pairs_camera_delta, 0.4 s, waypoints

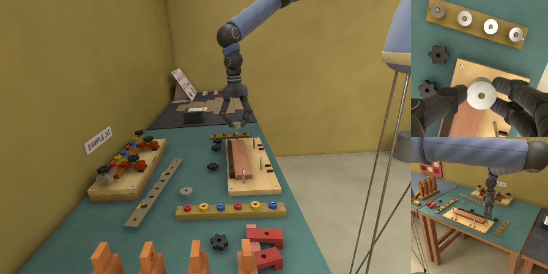R 138 -65 1023, 10 92 37, 98 -15 11, 29, tips 0 -26 176, 15 26 178, -15 25 178. Camera 426, -9 -93 -36

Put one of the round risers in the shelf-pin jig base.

position x=-4 y=+12 z=-9 rotation rx=-0.2 ry=+0.0 rz=+0.0 grip=-15 thumb thumb_x=+0 thumb_y=+7 thumb_z=-2 index index_x=+0 index_y=-8 index_z=-2 middle middle_x=+0 middle_y=-6 middle_z=-2
